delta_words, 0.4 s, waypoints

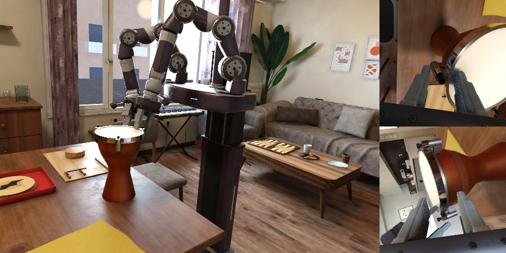R -264 286 1174, 3 38 -93, -2 93 38, 46. L -178 295 1093, -22 96 -20, -72 -29 -63, 40. Base. Camera 575, 2 24 97, 100 -8 0

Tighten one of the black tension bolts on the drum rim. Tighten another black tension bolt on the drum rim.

R left 36 up 21 near 3 tipaway 8 cw 11 tipleft 10 close 29 L right 6 up 22 away 4 tipaway 4 ccw 14 tipleft 3 B500500500
